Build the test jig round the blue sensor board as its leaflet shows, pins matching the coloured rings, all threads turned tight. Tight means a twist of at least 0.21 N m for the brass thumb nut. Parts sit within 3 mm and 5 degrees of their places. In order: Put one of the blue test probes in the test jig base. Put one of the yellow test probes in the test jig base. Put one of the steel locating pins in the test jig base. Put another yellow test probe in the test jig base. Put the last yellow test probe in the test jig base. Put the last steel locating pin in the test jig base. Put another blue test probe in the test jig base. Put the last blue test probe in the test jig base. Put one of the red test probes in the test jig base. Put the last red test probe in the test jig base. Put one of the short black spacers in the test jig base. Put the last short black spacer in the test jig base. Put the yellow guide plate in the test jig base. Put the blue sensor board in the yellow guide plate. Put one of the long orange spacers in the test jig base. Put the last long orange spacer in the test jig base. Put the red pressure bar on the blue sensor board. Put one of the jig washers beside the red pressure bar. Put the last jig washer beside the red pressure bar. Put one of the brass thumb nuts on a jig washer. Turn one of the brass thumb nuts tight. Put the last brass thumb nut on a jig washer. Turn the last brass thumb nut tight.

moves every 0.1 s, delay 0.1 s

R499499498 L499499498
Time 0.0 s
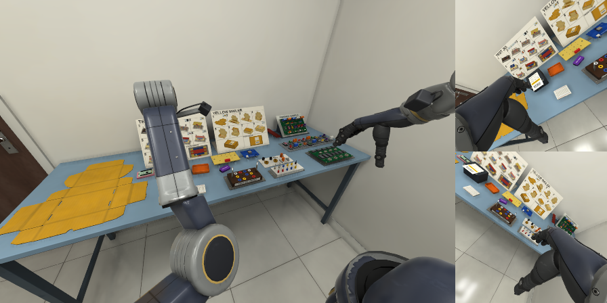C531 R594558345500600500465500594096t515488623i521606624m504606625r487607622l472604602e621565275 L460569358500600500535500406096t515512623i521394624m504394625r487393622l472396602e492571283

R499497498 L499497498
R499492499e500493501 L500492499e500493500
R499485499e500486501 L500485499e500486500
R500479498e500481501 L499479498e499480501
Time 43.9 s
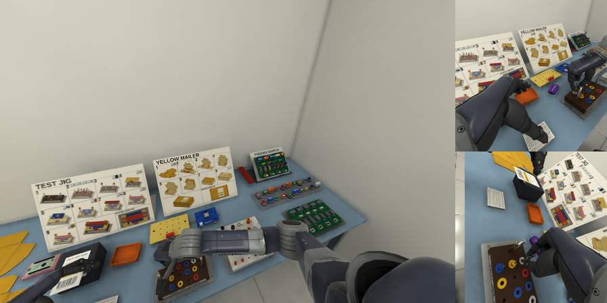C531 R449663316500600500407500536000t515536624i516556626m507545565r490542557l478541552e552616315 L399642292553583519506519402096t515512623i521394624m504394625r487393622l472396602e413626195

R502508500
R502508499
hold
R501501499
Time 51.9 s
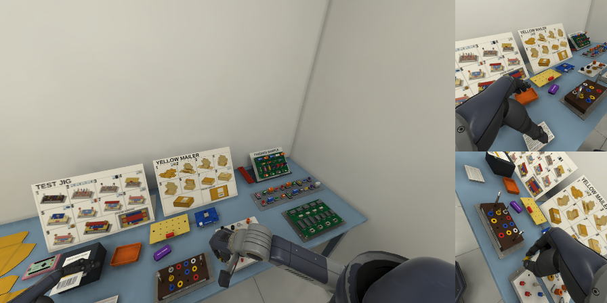C531 R493650317500600499421500562000t515535625i517555627m507545565r490542557l478542552e591622286 L399642292553583519506519402096t515512623i521394624m504394625r487393622l472396602e413626195

R452499483501510500500e437529499
R457502484500509500500e441523491
R461505484500509500500e453512499
R464509485501508500500e464502510
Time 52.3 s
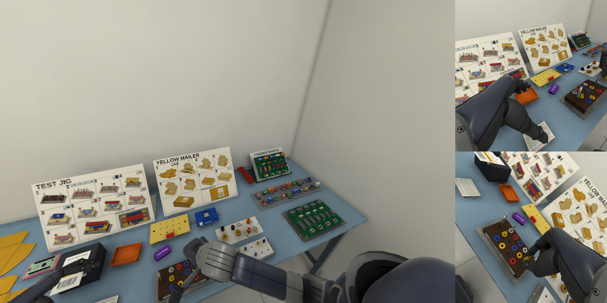C531 R474651310501600499432501573000t515535625i517555627m507545565r490542557l478542552e564634286 L399642292553583519506519402096t515512623i521394624m504394625r487393622l472396602e413626195

R467516487501505501500e472499511
R475520491501503501500
R488519495
R497514497
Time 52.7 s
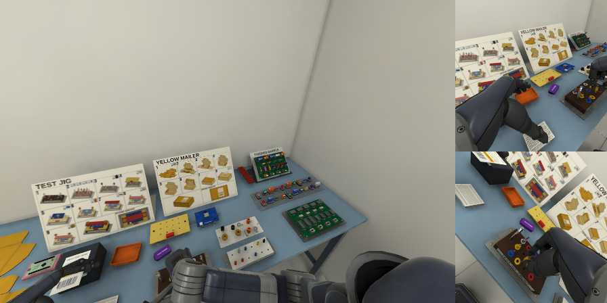C531 R461658305501600500438500578000t515535625i517555627m507545565r490542557l478542552e551635290 L399642292553583519506519402096t515512623i521394624m504394625r487393622l472396602e413626195

R501507498t503508498
hold
hold
hold
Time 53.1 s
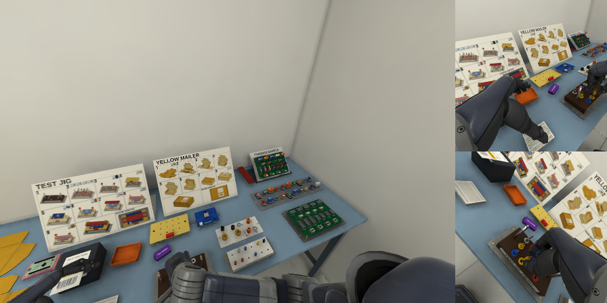C531 R460661305500600500438500578000t516535625i517555627m507545565r490542557l478542552e552636288 L399642292553583519506519402096t515512623i521394624m504394625r487393622l472396602e413626195

R501502501
R501505502
R501507501
R501508500
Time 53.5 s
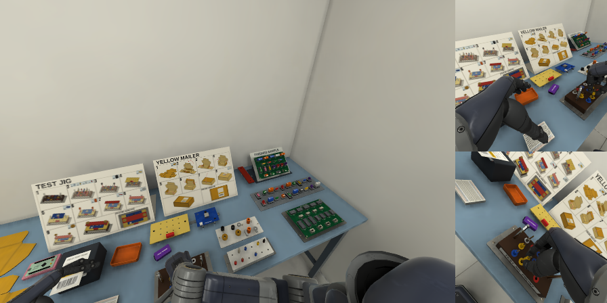C531 R460663306500600500438500578000t516535625i517555627m507545565r490542557l478542552e552636287 L399642292553583519506519402096t515512623i521394624m504394625r487393622l472396602e413626195

R502508499
R502508499
R501505499
hold
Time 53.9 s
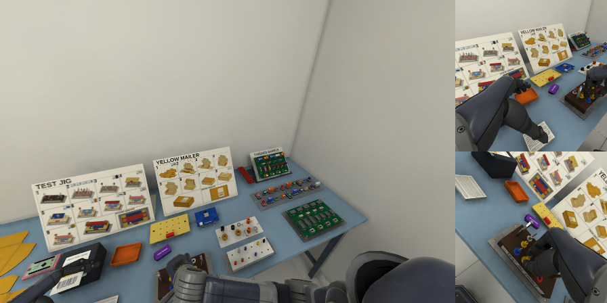C531 R460667306500600500437500578000t516535625i517555627m507545565r490542557l478542552e553637285 L399642292553583519506519402096t515512623i521394624m504394625r487393622l472396602e413626195

hold
hold
Rt500509498
R502500500
hold
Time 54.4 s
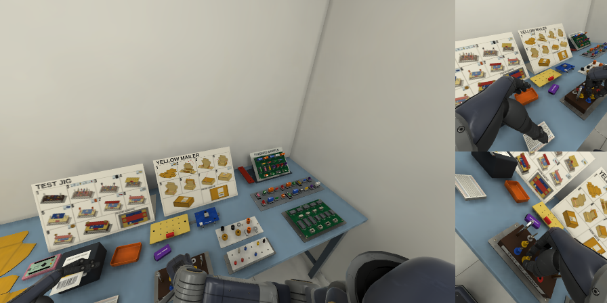C531 R460667306500600500437500578000t516535625i517555626m507545565r490542557l478542552e553637285 L399642292553583519506519402096t515512623i521394624m504394625r487393622l472396602e413626195

hold
hold
Rt501505499i500496499
Rt501500500i500499500
Rt500498500i500501500
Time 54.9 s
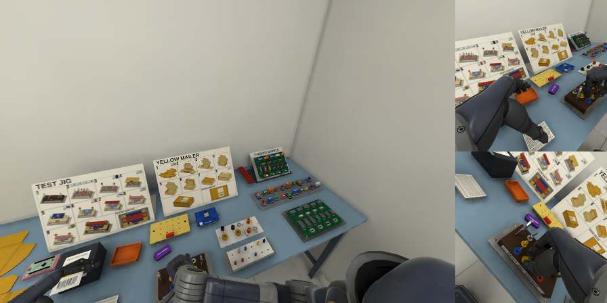C531 R461667306500600500437500578000t516535625i517555627m507545565r490542557l478542552e554637284 L399642292553583519506519402096t515512623i521394624m504394625r487393622l472396602e413626195

R501501500t500497500i500503500
Rt500497500i500504500
R502500499t500494499i499512499m500499502r500500502l500500502
Ri498515498m500499505l500498504
